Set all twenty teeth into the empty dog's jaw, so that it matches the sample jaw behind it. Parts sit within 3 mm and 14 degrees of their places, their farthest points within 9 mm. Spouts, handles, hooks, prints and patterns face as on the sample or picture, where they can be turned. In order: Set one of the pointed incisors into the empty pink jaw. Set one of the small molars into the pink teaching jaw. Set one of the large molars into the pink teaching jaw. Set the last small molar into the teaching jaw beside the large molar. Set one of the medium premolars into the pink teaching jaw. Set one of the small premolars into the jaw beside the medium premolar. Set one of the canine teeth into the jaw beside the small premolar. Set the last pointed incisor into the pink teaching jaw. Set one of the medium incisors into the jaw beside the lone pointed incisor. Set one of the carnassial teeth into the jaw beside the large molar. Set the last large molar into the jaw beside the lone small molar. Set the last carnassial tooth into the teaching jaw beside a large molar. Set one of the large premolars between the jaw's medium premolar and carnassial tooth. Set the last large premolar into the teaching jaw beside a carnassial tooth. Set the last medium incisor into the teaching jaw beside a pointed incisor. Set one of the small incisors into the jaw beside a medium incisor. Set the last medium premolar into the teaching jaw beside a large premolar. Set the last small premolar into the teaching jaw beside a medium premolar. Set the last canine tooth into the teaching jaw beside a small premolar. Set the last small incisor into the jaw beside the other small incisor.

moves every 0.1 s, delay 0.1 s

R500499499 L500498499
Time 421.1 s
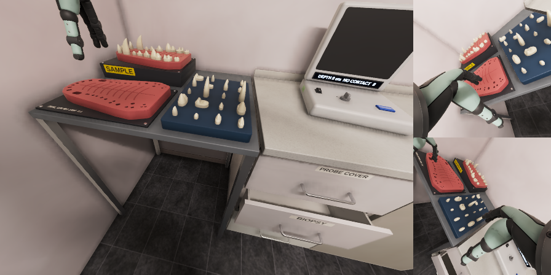C541 R531488304500600500481500598081t513490603i518589604m503590605e594486264 L450513323500600500519500402081t513510603i518411604m503410605e405506258 E489525

R500496498 L500496498
R500490496501500500500e500492498 L500490496e501490495
R501484495e501485495 L500484496501500500500e502480491
R501479494e501479494 L501478495e503475491
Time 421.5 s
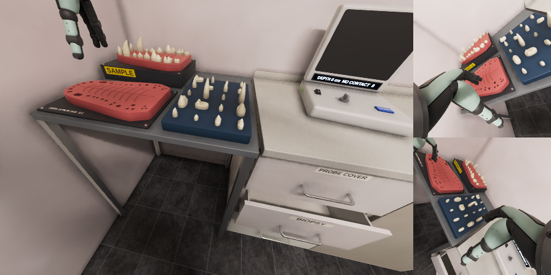C540 R530488305500600500481500598081t513490603i518589604m503590605e594487264 L450513324500600500520500402081t513510603i518411604m503410605e405506258 E489525

R501476496e499476494 L501475496e505475493
R500472498e497473493 L500472498e507473493
R500474500e497475495 L500475500e507475494
R500478501e499478496 L500478500e505477495
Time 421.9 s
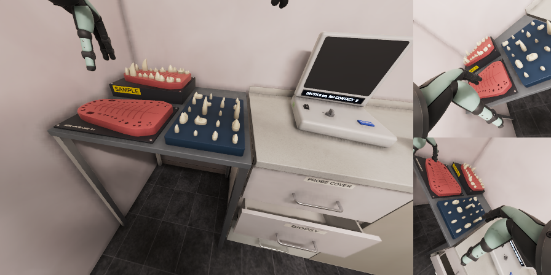C537 R529489311500600501480499598081t513490603i518589604m503590605e592489269 L448514330500600501520500402081t513510603i518411604m503410605e406507261 E489525

R500480500e500478496 L500480500e504479495
R500478499501500500500e499477495 L500478499e505478495
R500478499e499478496 L500478498e505479496
R499480499e499479497 L500480498e504481497
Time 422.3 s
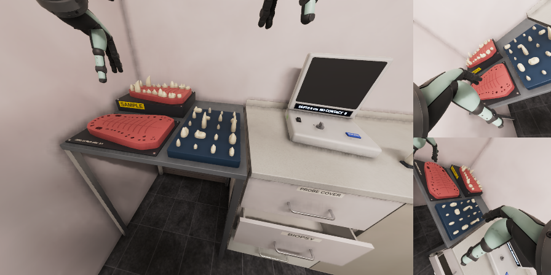C534 R528492318500600501480499598081t513490603i518589604m503590605e591490272 L447517337500600500520500402081t513510603i518411604m503410605e407508264 E489525

R499480499e499479497 L500480500e505480497
R500479500e498479497 L499480500e505480497
R500480500e498479497 L500480500e505481498
R500480500e498479497 L500480500e505481498
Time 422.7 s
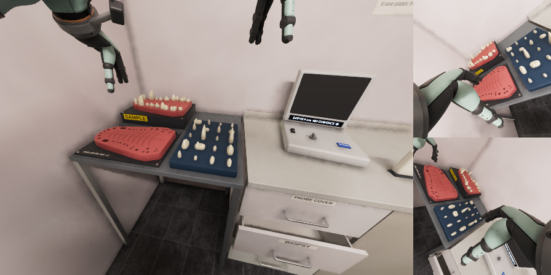C532 R526495324500600501480499598081t513490603i518589604m503590605e589492276 L446520343500600500520500402081t513510603i518411604m503410605e407510268 E489525

R500479500500500500500e498479498 L500479499e505481498
R500479499e498479498 L500480499e505482499
R500480500e498479498 L500480500e505482499
R500482501500500500500e498480499 L499482500e504482499
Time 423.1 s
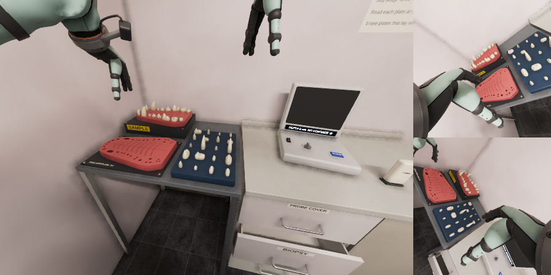C529 R525497329500600501480499598081t513490603i518589604m503590605e587493279 L445522348500600500520500402081t513510603i518411604m503410605e408511271 E489525

R499487501e500482500 L499487500e502485499
R499492500e500489501 L500493500500500500500e501492501
R500497500500500500500 L500498500
hold
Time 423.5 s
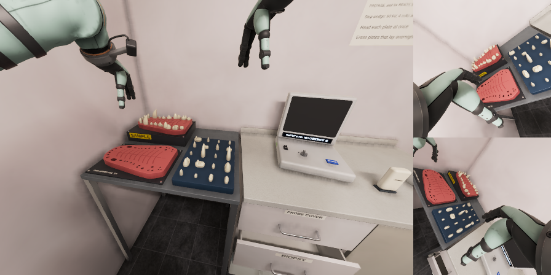C528 R524500334500600500480500598081t513490603i518589604m503590605e587493282 L444525352500600500521500402081t513510603i518411604m503410605e408513274 E489525

hold
L500497498500500500500
R500497497500500500500
B501501498
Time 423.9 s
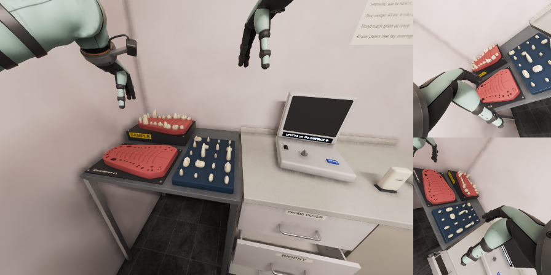C528 R524500334500600500480500598081t513490603i518589604m503590605e587493282 L444525352500600500520500402081t513510603i518411604m503410605e409513274 E489525

B504503492
B509506483
B515509472
B521513462
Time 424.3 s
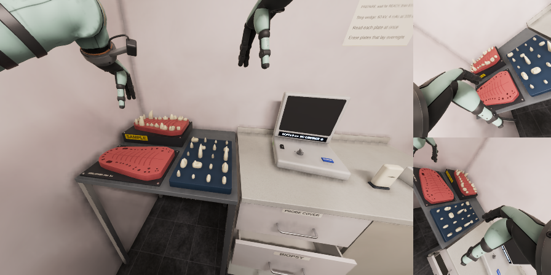C528 R524500334500600500480500598081t513490603i518589604m503590605e586493284 L443525352500600500520500402081t513510603i518411604m503410605e408513274 E489525

B527516453
B531518445
B535520438
B538522433
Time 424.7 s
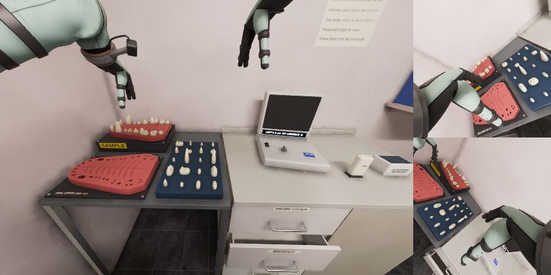C528 R524500334500600500480500598081t513490603i518589604m503590605e587493283 L443525352500600500520500402081t513510603i518411604m503410605e409513271 E489525

B540523428
B542523425
B544524422
B544525422
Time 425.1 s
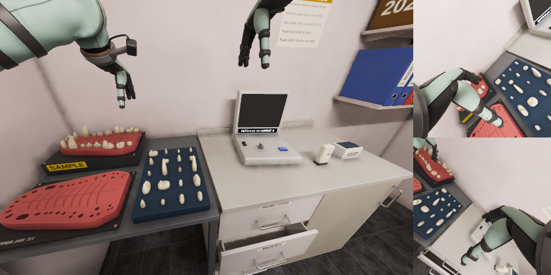C528 R524500334500600500480500598081t513490603i518589604m503590605e587493283 L444525352501600500521500402081t513510603i518411604m503410605e409513270 E489525

B543524424
B542523426
B539522430
B536521435
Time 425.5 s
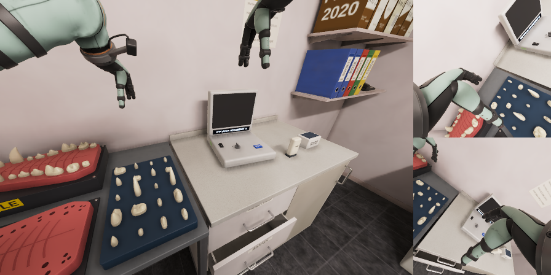C528 R524500334500600500480500598081t513490603i518589604m503590605e588493282 L444525352501600500521500402081t513510603i518411604m503410605e410513269 E489525

B533519441
B529517448
B524514457
B518511467
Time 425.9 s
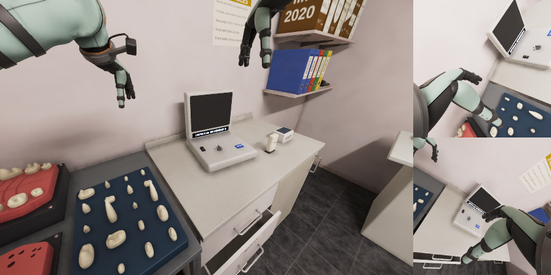C528 R524500333500600500480500598081t513490603i518589604m503590605e588493281 L444525351501600500521500402081t513510603i518411604m503410605e409512270 E489525

B513508476
B507505486
hold
hold
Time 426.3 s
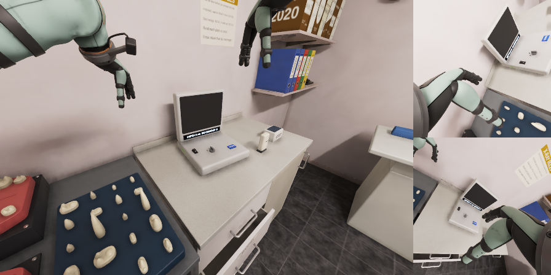C528 R524500333500600500480500598081t513490603i518589604m503590605e588493281 L444525351500600500520500402081t513510603i518411604m503410605e409512272 E489525

hold
hold
hold
hold
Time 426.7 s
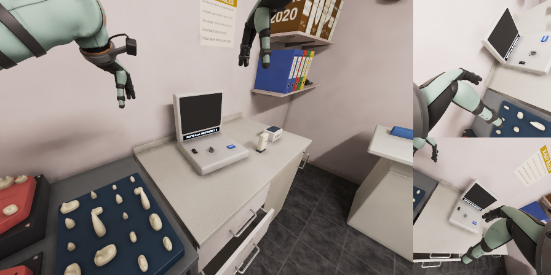C528 R524500334500600500480500598081t513490603i518589604m503590605e587493282 L444525352500600500520500402081t513510603i518411604m503410605e408513274 E489525

hold
hold
hold
hold
